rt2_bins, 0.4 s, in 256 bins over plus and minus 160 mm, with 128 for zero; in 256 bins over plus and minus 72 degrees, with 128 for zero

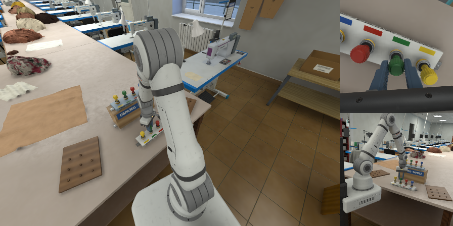R 483 1 83, 0 0 -100, -68 73 0, 26. Base. Camera -6 113 730, 61 -32 -73, -46 -89 0

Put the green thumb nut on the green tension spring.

0 128 128 128 128 128 82 160 128 128 128
